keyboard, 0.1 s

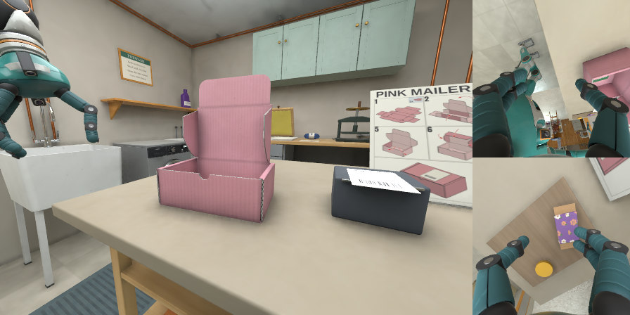R 598 64 79, -8 99 14, 88 0 48, 71, tips 0 -45 146, 12 43 147, -12 43 147. L -307 22 295, 38 91 -17, 68 -14 72, 77, tips 0 48 145, 12 -46 147, -12 -47 146. Base. Head 26 10. Camera 161, 0 17 98, 100 0 0

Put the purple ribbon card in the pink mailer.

R> d3 f1 s1 q1
